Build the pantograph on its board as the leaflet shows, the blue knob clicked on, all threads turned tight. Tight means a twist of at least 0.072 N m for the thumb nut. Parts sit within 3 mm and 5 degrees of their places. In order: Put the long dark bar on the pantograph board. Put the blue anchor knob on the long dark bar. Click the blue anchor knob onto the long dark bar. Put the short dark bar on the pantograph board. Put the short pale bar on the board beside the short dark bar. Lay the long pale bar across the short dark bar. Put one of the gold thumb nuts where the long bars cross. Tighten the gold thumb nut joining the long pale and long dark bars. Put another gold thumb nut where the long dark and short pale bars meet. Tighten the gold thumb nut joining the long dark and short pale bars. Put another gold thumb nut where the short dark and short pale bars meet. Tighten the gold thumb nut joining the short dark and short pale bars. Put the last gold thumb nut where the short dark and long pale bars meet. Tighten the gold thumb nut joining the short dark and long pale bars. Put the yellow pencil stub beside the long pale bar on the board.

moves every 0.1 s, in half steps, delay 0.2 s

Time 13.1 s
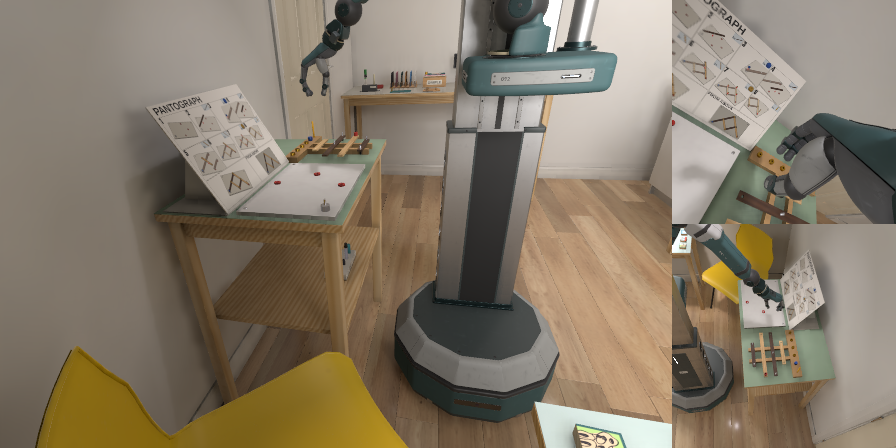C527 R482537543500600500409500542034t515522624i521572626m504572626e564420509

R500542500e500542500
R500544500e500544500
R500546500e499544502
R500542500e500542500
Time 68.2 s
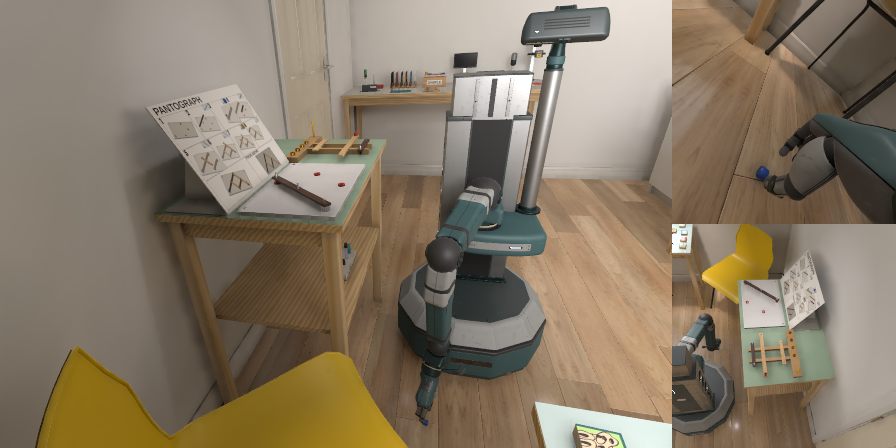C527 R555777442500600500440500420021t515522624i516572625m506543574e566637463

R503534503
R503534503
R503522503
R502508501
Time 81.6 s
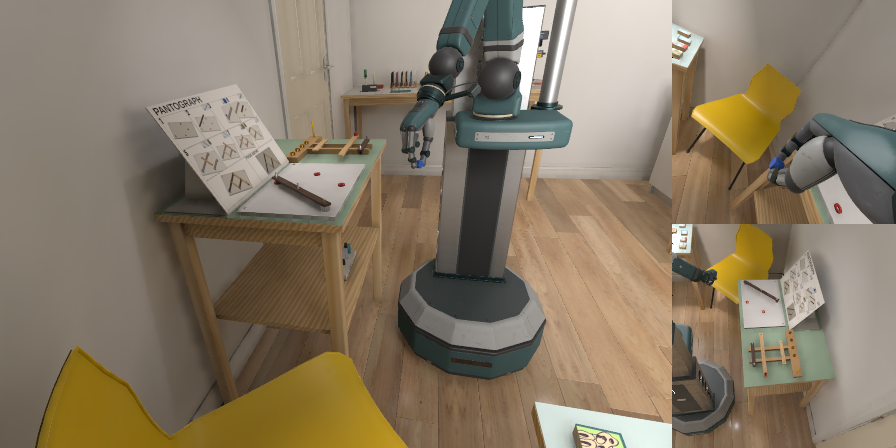C527 R540564453501598481415491448006t515532625i516560626m507545563e603448519

R446502541483532499500
R447504542480532499500
R447504542480532499500
R444504542480532499500
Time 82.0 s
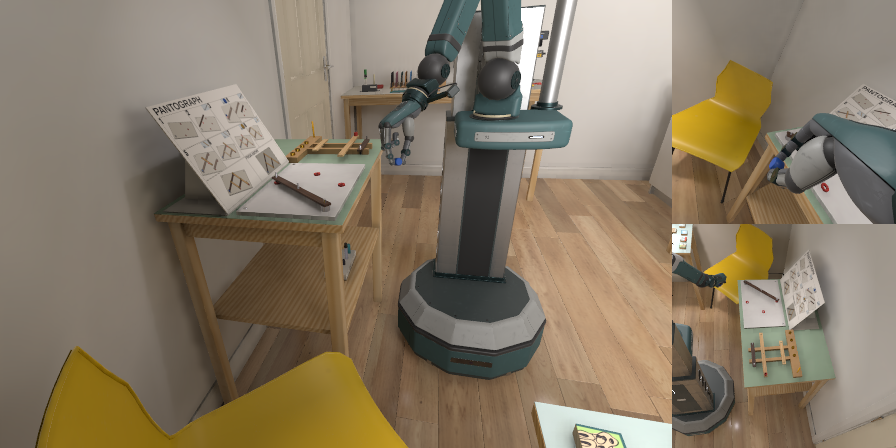C527 R529564460497595467405487472006t515532625i516560626m507545563e599449519

R444504542479532501500
R444502542477532502500
R444502542477530502500
R443504544477530502500
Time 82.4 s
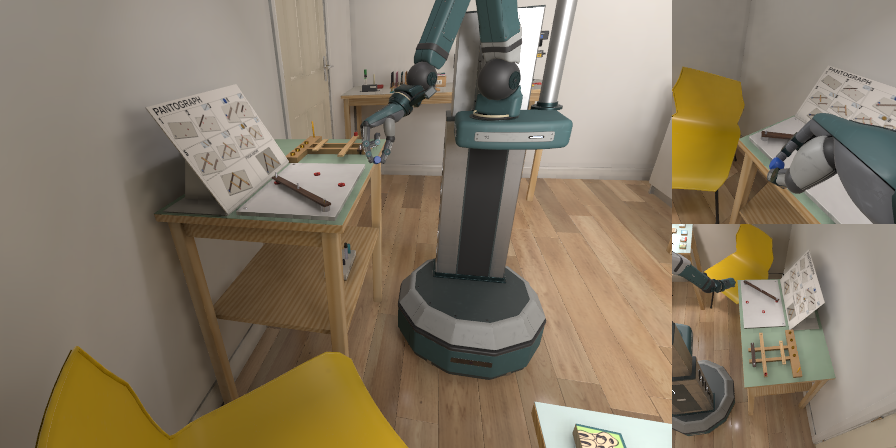C527 R517565467488588455401485497006t515532625i516560626m507545563e593451519

R442506545477530502500
R443506547477530502500
R442504545476528504500
R442504545473528504500
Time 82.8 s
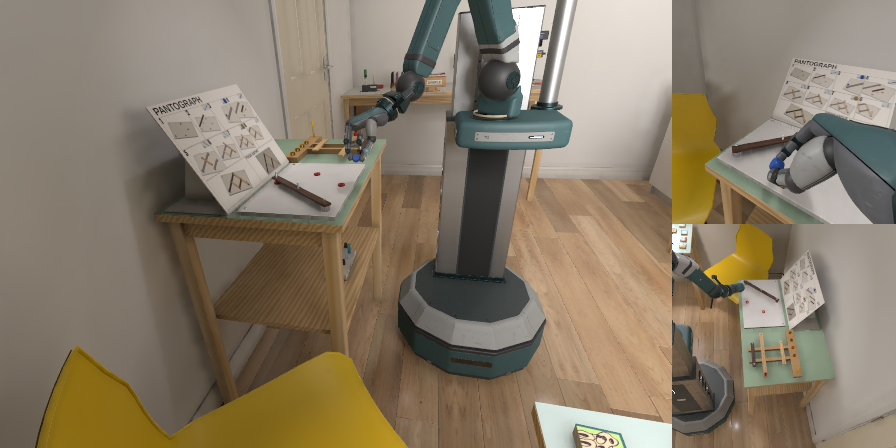C527 R505565475476579444403486521006t515532625i516560626m507545563e585453518

R441506547473528504500
R439506546474526507500
R439506546474526507500
R438512547472526506500
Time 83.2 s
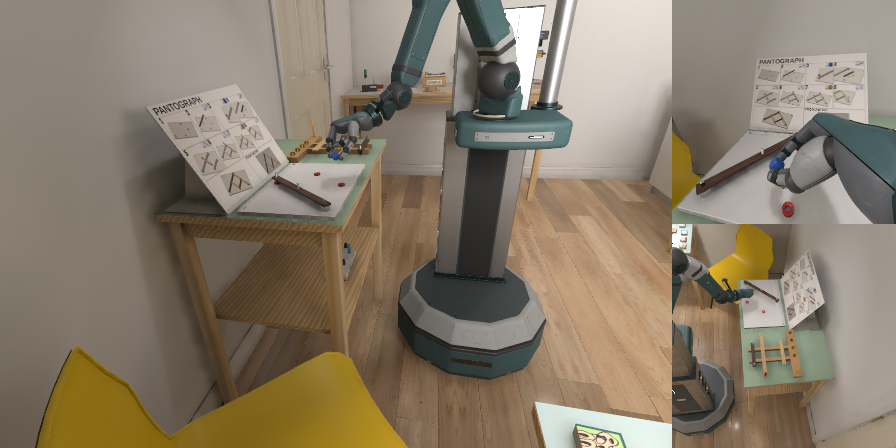C527 R491566484462567436410490543006t515532625i516560626m507545563e575458519

R438522550472524506500
R444542542475520508500t502508498i501491497
R455560536479516506500
R474566522487510503500
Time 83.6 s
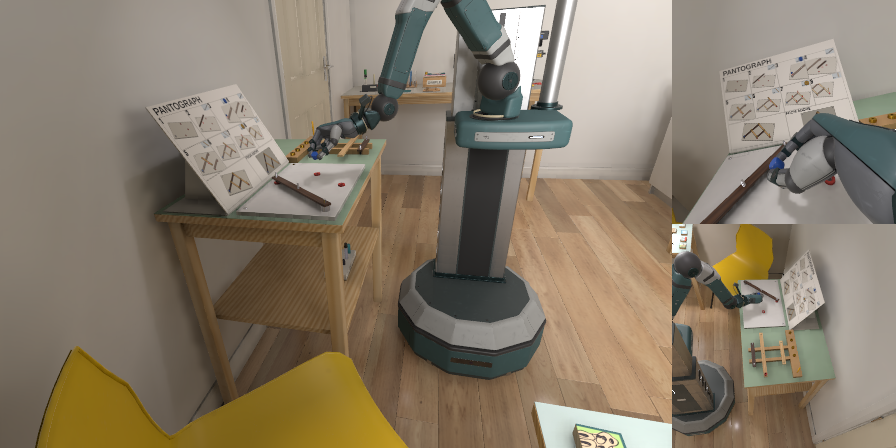C527 R478569493448552432420497559006t515532625i516560626m507545563e562466520

R491558511496504502500
R499534504
R500512503
hold
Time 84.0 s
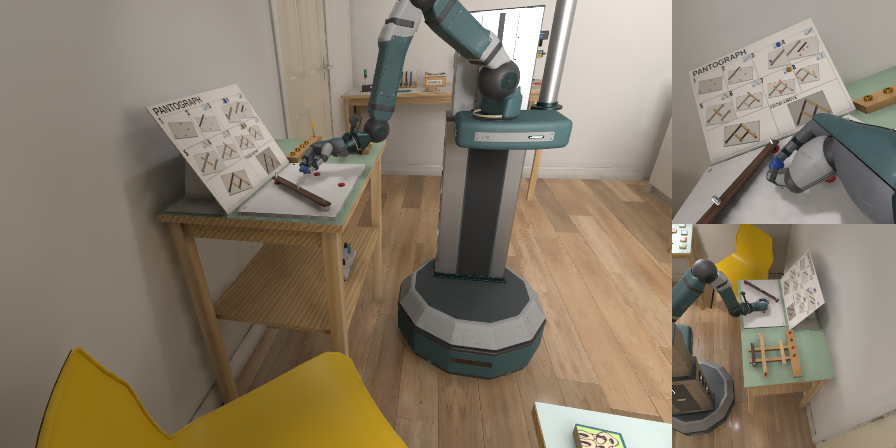C527 R473581496443545431423500564006t517531625i516559626m507545563e552477520

hold
hold
hold
hold
R500506500
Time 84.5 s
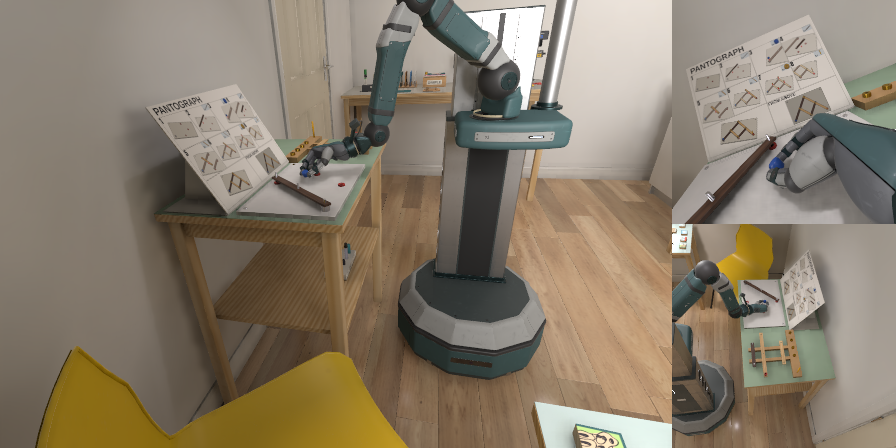C527 R473582497443545432423500564006t517531625i516559626m507545563e552477520

R500512500
R500512500
R500512500t499509498
R500510500
R500508500
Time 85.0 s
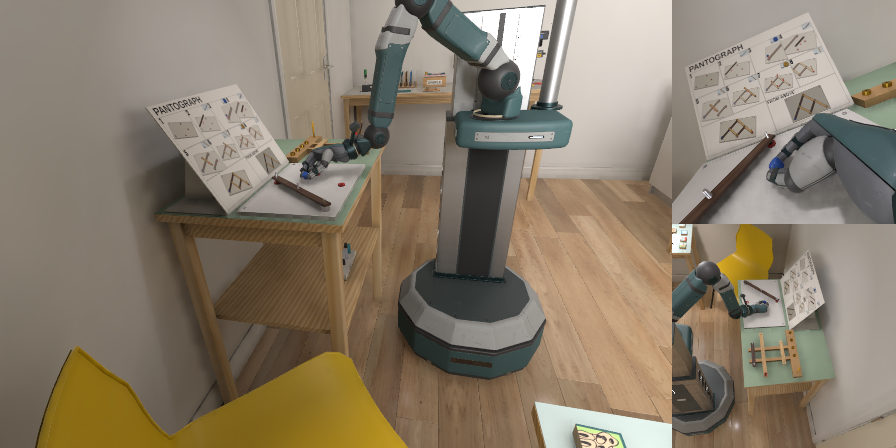C527 R473584497443545432423500564006t517531625i516559626m507545563e550479519

hold
hold
hold
R500502500t500505499i500496499
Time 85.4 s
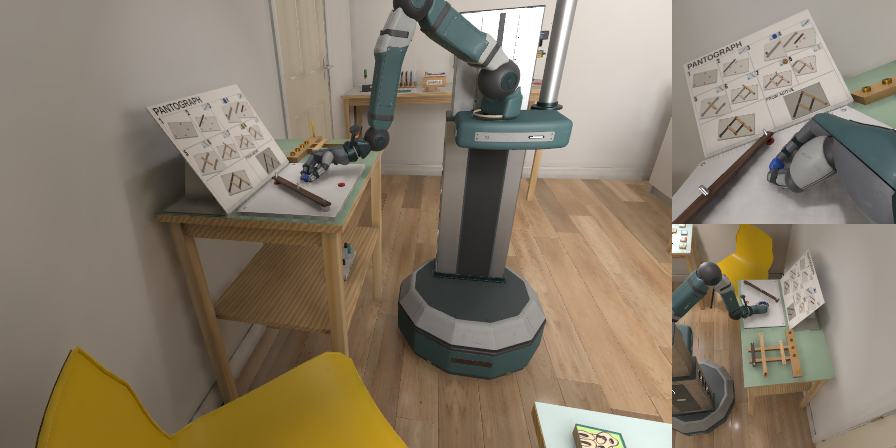C527 R473585496443545432423500564006t515531625i516559626m507545563e550479519

Rt501500500i500499500
Rt500498500i500502500
Rt500496500i500504500
Rt500490499i500511499m500500502
Rt500489499i500513499m500498506
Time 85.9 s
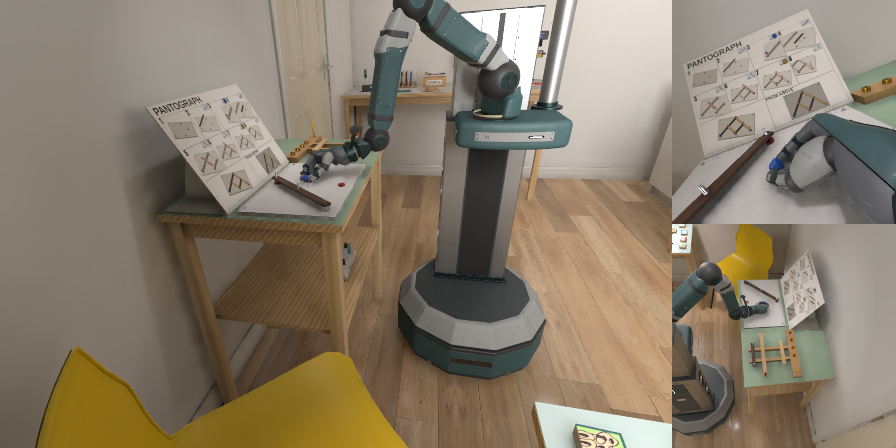C527 R473585497443545432423500564008t516529625i516561626m507545563e549480519

Rt500493500i500510500m500499504
Rt500498500m500498508
Rm499500506
Rm499500506
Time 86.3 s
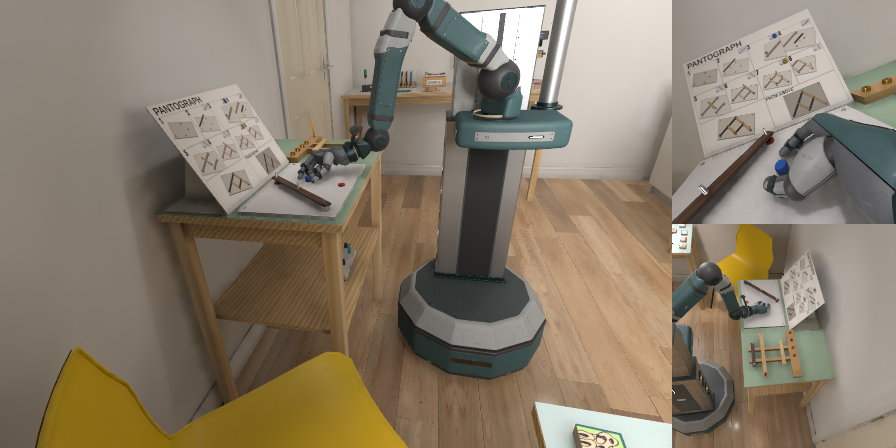C527 R473585496443545432423500564024t515520625i516573625m507544567e549480519

hold
hold
hold
hold
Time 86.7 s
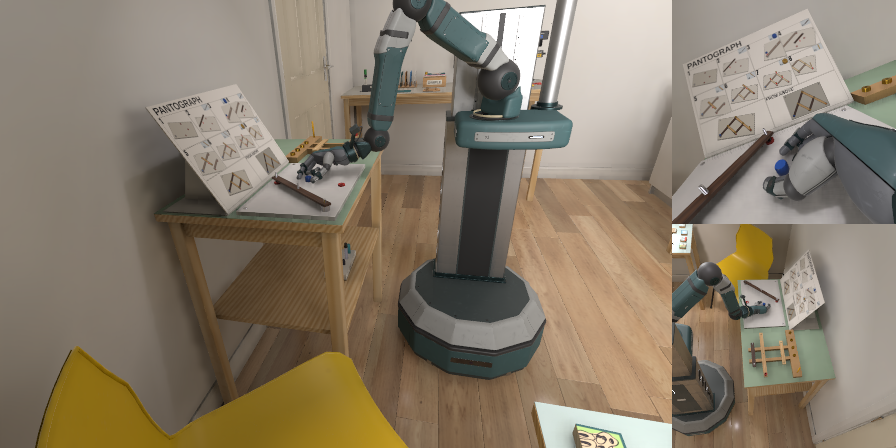C527 R473585496443545432423500564023t515520625i515574626m506544574e549480519

Ri499499500
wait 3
R500472500t500502500i500497500
R500448500503498500500t500507499i501492499m500500499
R501450498514494496500t500503500i501497500m501500500
R500470497525490492500t500508498i501492498m500500499
R498486499532488490500t500501500i500498500m500500501
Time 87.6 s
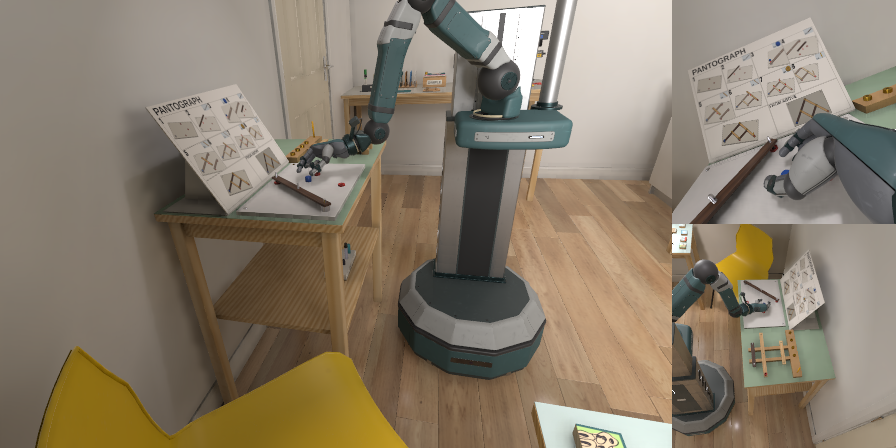C527 R473577496445551433422497562016t516525624i516569625m506543573e555473520

R498492499533486491500t500507499i500493499m500500499
R498494499533484491500t500500501i500501500m500500501
R498494496532484490500t499497501i499503501
R500496497532482490500i499505501
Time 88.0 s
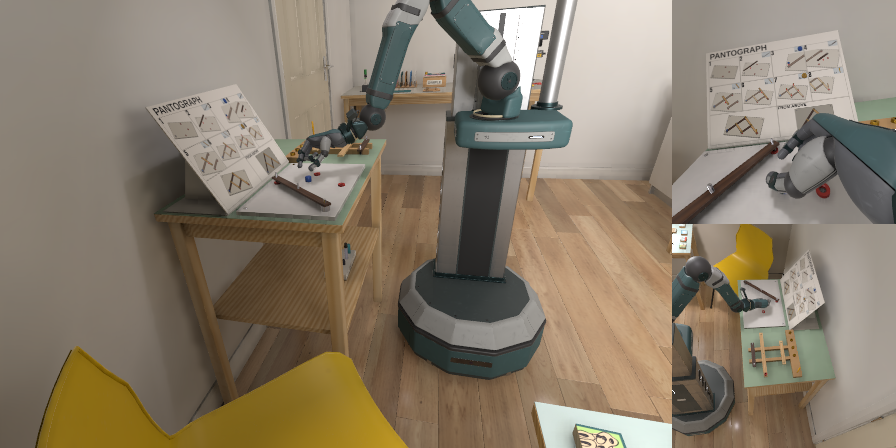C527 R473576497455567441416490553009t516529624i516564625m506543573e561468521

R498494499532482490500t500497500
R497496497529482490500
R498496496529480490500
R498496496529478490500
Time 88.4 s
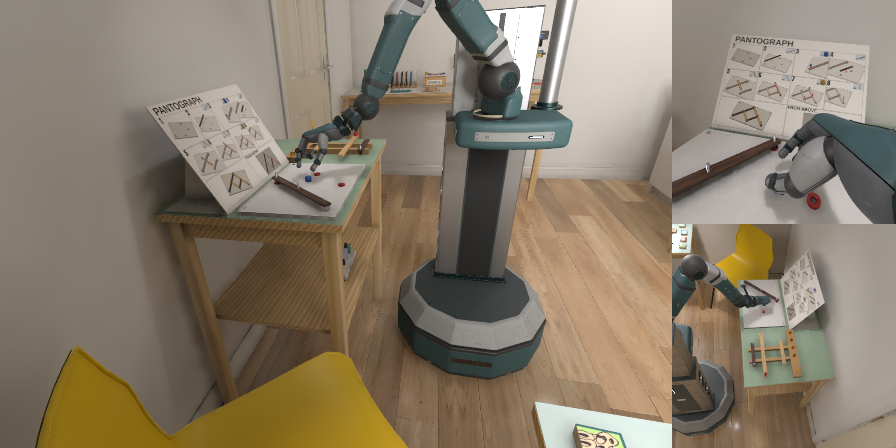C527 R473576497467582453409486538016t515525624i515569626m506543574e564465522

R500496497529478490500
R498496496529478490500
R498496496526478490500
R498496496526476490500
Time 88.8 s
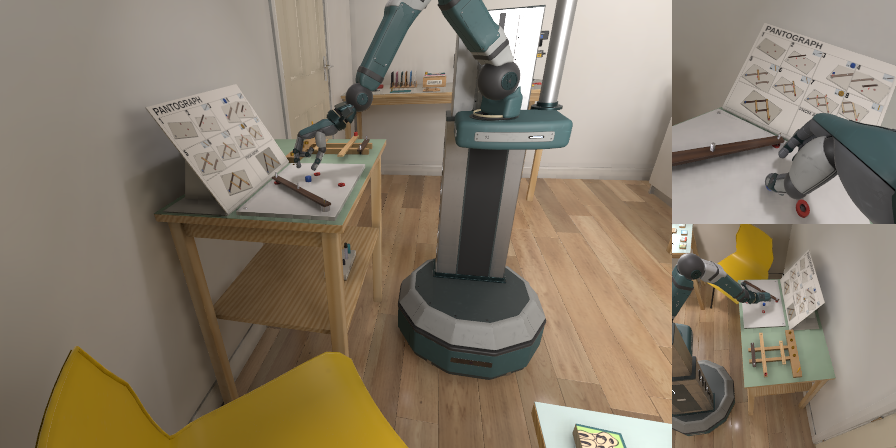C527 R473576496480592468403486520016t515525624i515569626m506543574e566463521

R498498496526476490500
R498498496526474490500
R498498499525474489500
R498498499523476491500
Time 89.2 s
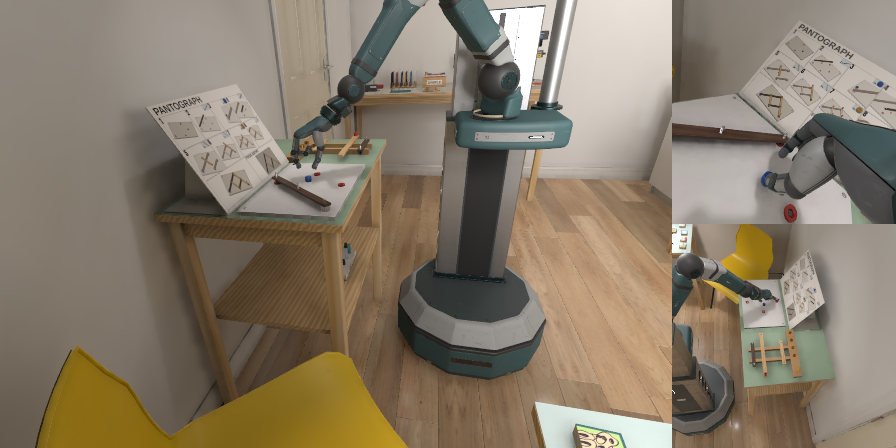C527 R473576496491598483400491500016t515525624i515569626m506543574e566463521

R500500497520476491500
R500508497516480493500
R500516497509488495500
R498514499504494498500
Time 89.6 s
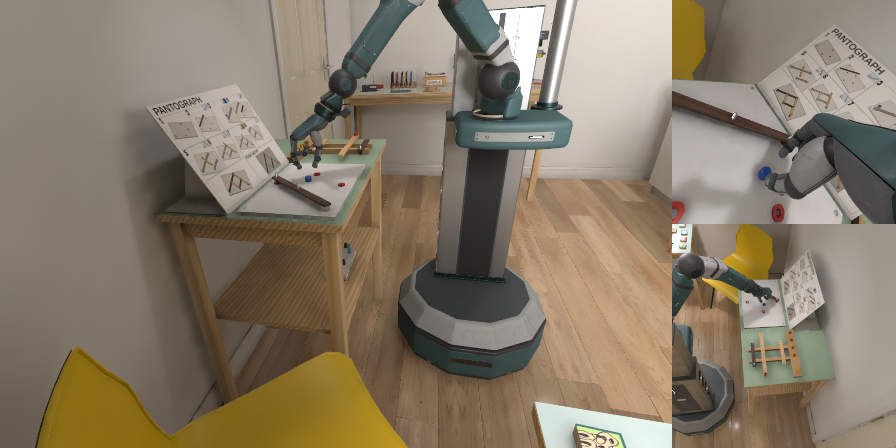C527 R474577497499600499402499481016t515525624i515569626m506543574e565464520

hold
hold
R501500498500500500500
hold
R500500500
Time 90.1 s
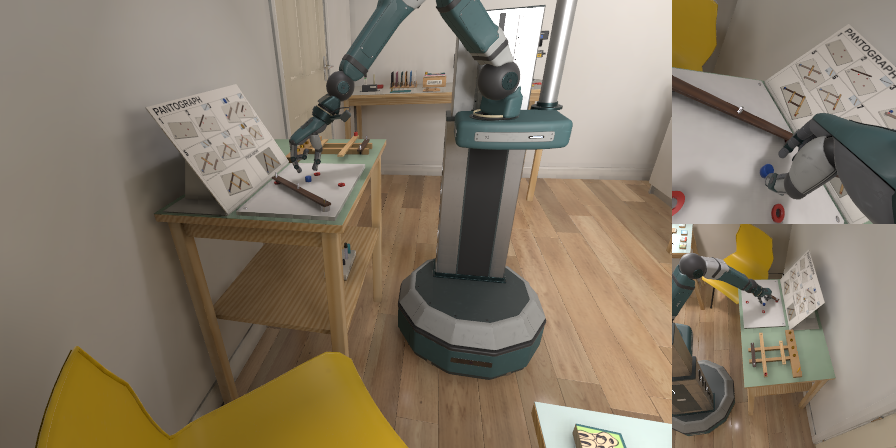C527 R473578496500600500402500479016t515525624i515569626m506543574e564465520

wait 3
R500514500
R500528503
R499532502
R500526500
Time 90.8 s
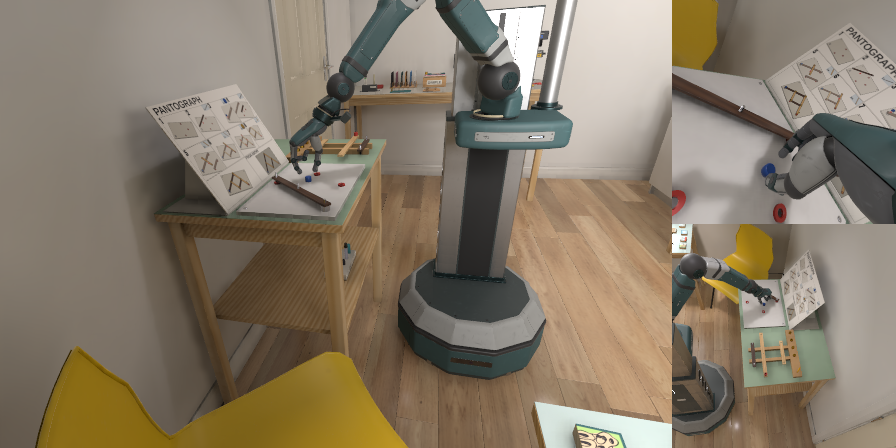C527 R473581497500600500402500479016t515525624i515569626m506543574e562466519

R500514500
hold
hold
hold
